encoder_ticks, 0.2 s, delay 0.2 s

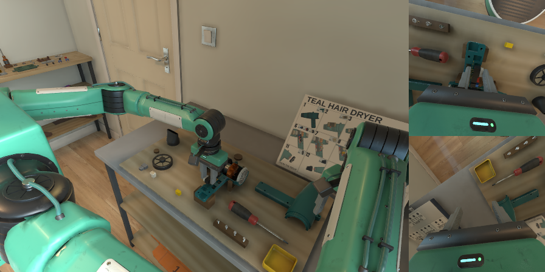R joints 79 85 -65 92 89 -105 27, 483 -627 210, -1 0 -100, 34 94 -1, 72. L joints 82 -18 -85 67 80 -93 85, 501 -265 92, 0 -1 -100, -2 100 -1, 29. Torso joints 572. Base. Camera 67 -594 651, 63 51 -58, 64 -77 2
2946,3016,1312,3099,3064,855,2352,72,2984,1843,1078,2810,2960,994,3020,29,572,0,0,2048

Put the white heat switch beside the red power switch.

2946,3016,1312,3099,3064,855,2352,72,2981,1841,1074,2808,2957,995,3011,25,572,0,0,2048
